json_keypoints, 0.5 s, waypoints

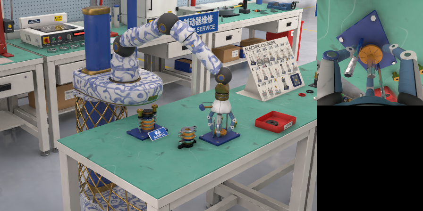R 603 96 38, 0 0 -100, -51 86 0, 67, tips 0 -40 146, 36 21 146, -37 21 146. Base. Camera 1769 -1375 848, -68 64 -35, 68 73 1
{"arm": {"points": [603.3, 96.2, 157.6, 625.3, 58.5, 37.8, 581.6, 133.2, 37.5], "thumb": [0.0, -39.7, 146.4], "index": [36.2, 20.9, 146.5], "middle": [-36.8, 20.9, 146.3]}, "base": [0.0, 0.0, 0.000]}

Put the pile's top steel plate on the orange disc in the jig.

{"arm": {"points": [603.6, 96.4, 171.5, 626.7, 56.9, 51.6, 580.8, 135.3, 51.3], "thumb": [0.0, -42.6, 146.3], "index": [37.7, 21.9, 146.5], "middle": [-37.7, 21.7, 146.3]}}
